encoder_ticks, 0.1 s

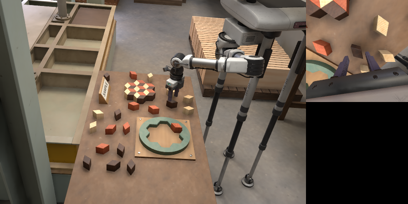R joints -85 109 91 128 76 78 13, 593 128 72, 0 1 -100, -82 -58 -1, 50. Torso joints 616. Base. Camera 1164 1357 1020, -28 -75 -59, -95 29 9
1082,3285,3080,3509,2915,2938,2193,50,616,0,0,2048

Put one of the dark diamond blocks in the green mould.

1082,3282,3084,3509,2918,2936,2193,50,616,0,0,2048
